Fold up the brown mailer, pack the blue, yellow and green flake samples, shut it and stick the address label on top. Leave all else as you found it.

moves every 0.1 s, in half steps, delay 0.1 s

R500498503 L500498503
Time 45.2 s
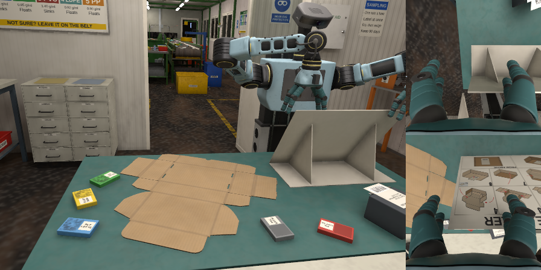C520 R591556486500600500599500516111t519434631i519566631m481566631r481434631e523514518 L682556481500600500401500484111t519566631i519434631m481434631r481566631e720515547

R494484506 L500480503
R486460511 L500450503
R473444515 L497424506
R459440518 L493410513
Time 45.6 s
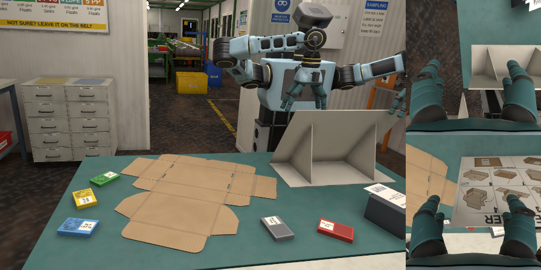C520 R590553487500600500599500516111t519434631i519566631m481566631r481434631e522514518 L683553481500600500401500484111t519566631i519434631m481434631r481566631e720514547

R442446515 L486412528
R431456512 L476420547
R436470509 L474438548
hold
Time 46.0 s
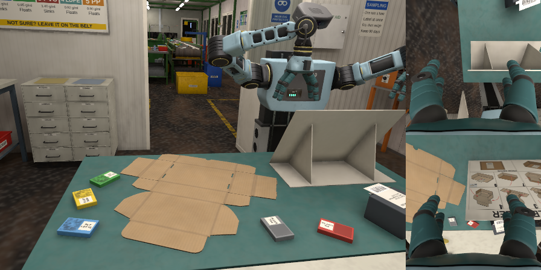C520 R582545489501600500599499516111t519434631i519566631m481566631r481434631e518513522 L680540485500600500401500484111t519566631i519434631m481434631r481566631e717509548

R480492506
R494496503 L499494507
hold
hold
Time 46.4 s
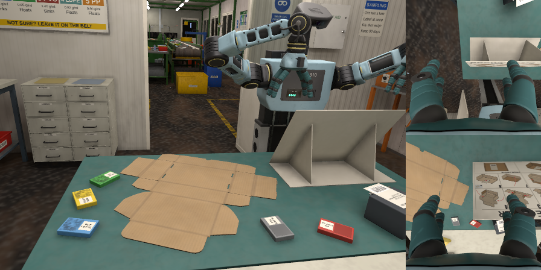C520 R578543489500600500599500516111t519434631i519566631m481566631r481434631e515514524 L679536488500600500401500484111t519566631i519434631m481434631r481566631e717508549

hold
hold
hold
R499498504 L500498506
hold
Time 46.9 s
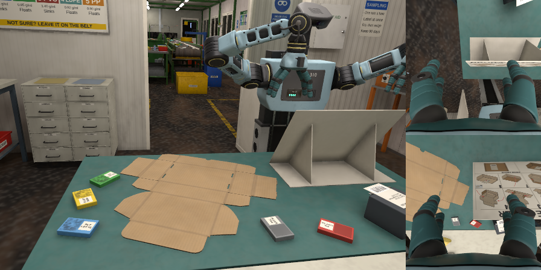C520 R578543489500600500599500516111t519434631i519566631m481566631r481434631e515514524 L679536488500600500401500484111t519566631i519434631m481434631r481566631e717508549

hold
hold
hold
hold
hold
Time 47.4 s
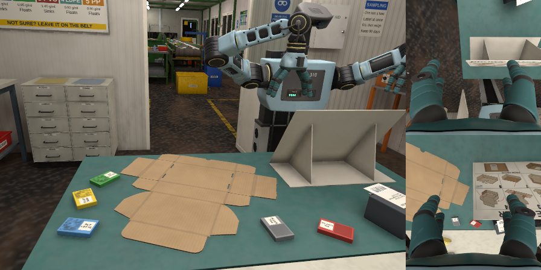C520 R578543489500600500599500516111t519434631i519566631m481566631r481434631e515514524 L679536489500600500401500484111t519566631i519434631m481434631r481566631e717508549

B498496500
B496489500
B493481500
B490474500
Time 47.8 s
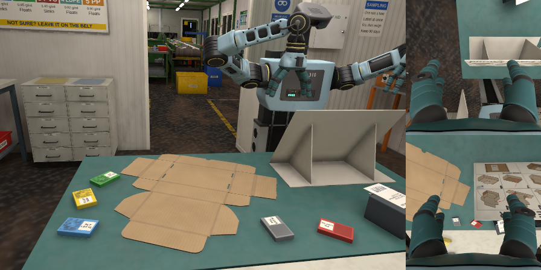C520 R576543490500600500599500516111t519434631i519566631m481566631r481434631e513514525 L677536489500600500401500484111t519566631i519434631m481434631r481566631e716508550

B486468500
B484461500
B481455500
B479449501
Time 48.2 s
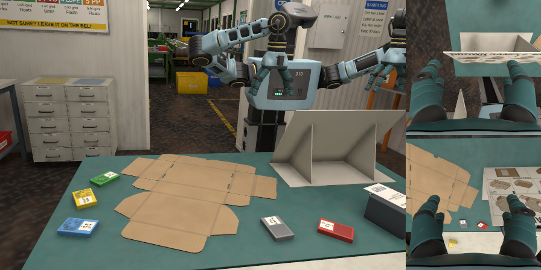C520 R563543493500600500599500516111t519434631i519566631m481566631r481434631e499514528 L664536492500600500401500484111t519566631i519434631m481434631r481566631e702508553

B477444501
B476440500
B474436500
R497500503 B473433500
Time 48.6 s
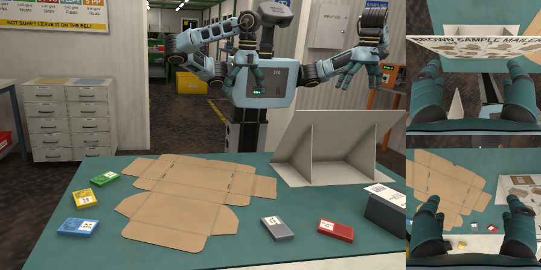C520 R539543498500600500599500516111t519434631i519566631m481566631r481434631e476514533 L640536498500600500401500484111t519566631i519434631m481434631r481566631e679508559

B472431500
B472430500
B472430501
B472430501
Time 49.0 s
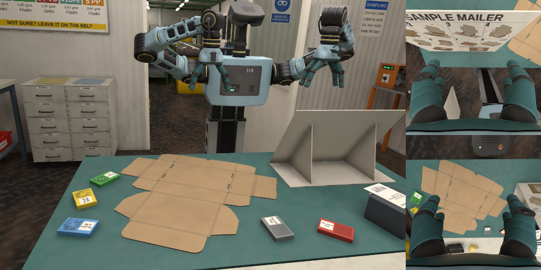C520 R506543506500600500599500516111t519434631i519566631m481566631r481434631e446514540 L606536506500600500401500484111t519566631i519434631m481434631r481566631e649508565

B472432500
B473434500
B474437500
B475440500
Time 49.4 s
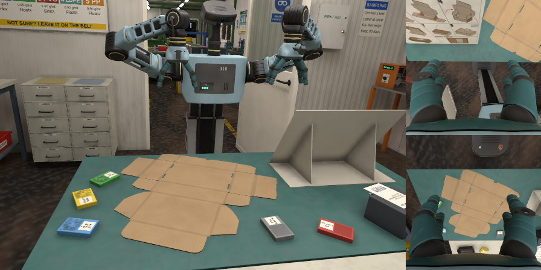C520 R476543513500600500599500516111t519434631i519566631m481566631r481434631e417514547 L577536512500600500401500484111t519566631i519434631m481434631r481566631e619508572

B477444500
B480449501
B482455501
B484461500
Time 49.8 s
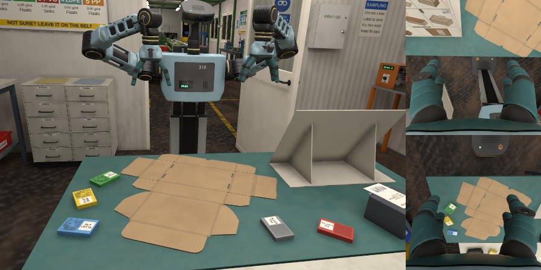C520 R455543518500600500599500516111t519434631i519566631m481566631r481434631e392514552 L556536517500600500401500484111t519566631i519434631m481434631r481566631e595508578

B487468500
L504500504 B490475500
B493482500
B496489500
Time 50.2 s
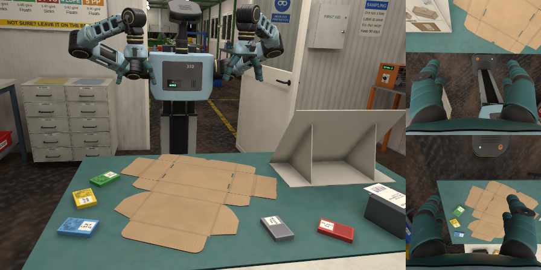C520 R440543521500600500599500516111t519434631i519566631m481566631r481434631e378514555 L541536521500600500401500484111t519566631i519434631m481434631r481566631e580508581

hold
hold
hold
hold
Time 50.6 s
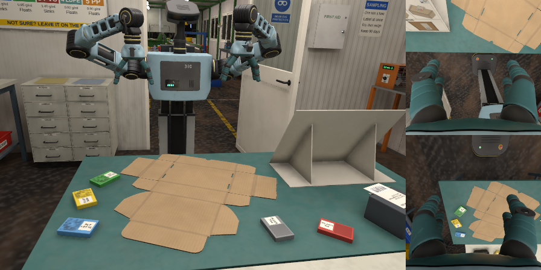C520 R438543521500600500599500516111t519434631i519566631m481566631r481434631e375514556 L539536521500600500401500484111t519566631i519434631m481434631r481566631e577508582

hold
hold
hold
hold
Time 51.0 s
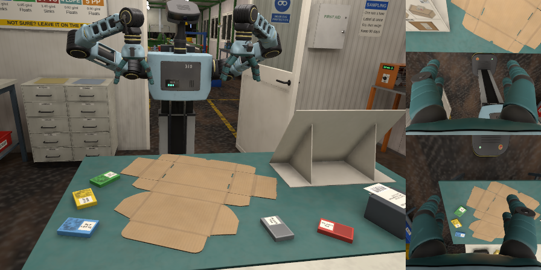C520 R438543522500600500599500516111t519434631i519566631m481566631r481434631e375514556 L539536521500600500401500484111t519566631i519434631m481434631r481566631e577508582

hold
hold
hold
hold
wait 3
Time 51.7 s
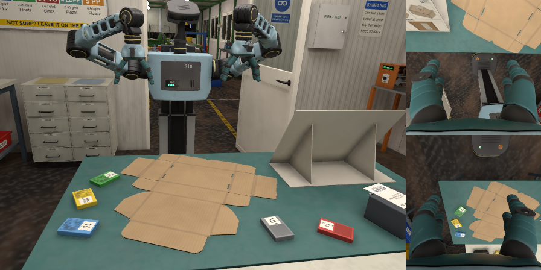C520 R438543521500600500599500516111t519434631i519566631m481566631r481434631e375514556 L539536521500600500401500484111t519566631i519434631m481434631r481566631e577508582

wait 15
L494502500500502503500
L479508493500508514500
L452518480500516534500e497514486
L418524463497524557500e496522479
L386524441491530582500e495532472
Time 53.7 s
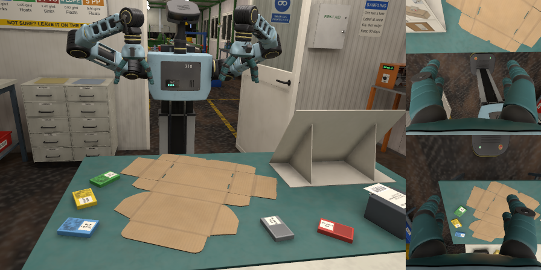C520 R438543521500600500599500516111t519434631i519566631m481566631r481434631e375514556 L536537520494600500401494487111t519566631i519434631m481434631r481566631e577509581

L361512418484528606500e493546465
L352490390471520627500e493558459
L368464355458500640500e492570455
L406444314447470645500e493582456
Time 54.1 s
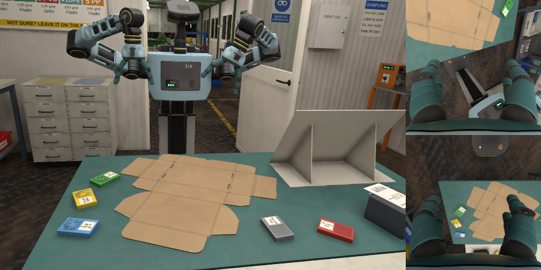C520 R438543521500600500599500516111t519434631i519566631m481566631r481434631e375514556 L516540509449586500414449503111t519566631i519434631m481434631r481566631e576514576

L472442272443436638500e492592460
L554464242447400623500e492598463
L633514231460372599500e487600467
L690578245480354573500e480600469
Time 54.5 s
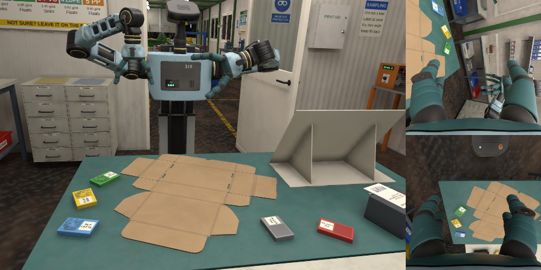C520 R438543521500600500599500516111t519434631i519566631m481566631r481434631e375514556 L504530478409527469468406512111t519566631i519434631m481434631r481566631e573526569

L711644286504352547500e475598474
L700694341528360523500e468592473
L663722398548378509500e459584476
L621728448558400499500e455576477
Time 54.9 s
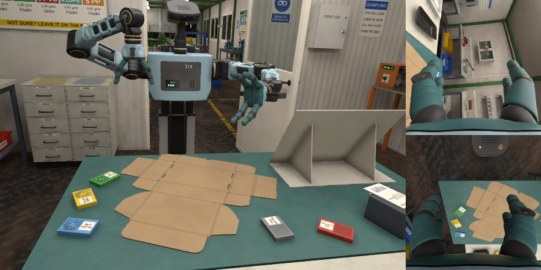C520 R438543521500600500599500516111t519434631i519566631m481566631r481434631e375514556 L533544440449499414494400504111t519566631i519434631m481434631r481566631e570540564

L579714486561422496500e453564478
L545682509557444495500e455552483
L522640520547462496500e463536488
L511594520534476497500e470522490
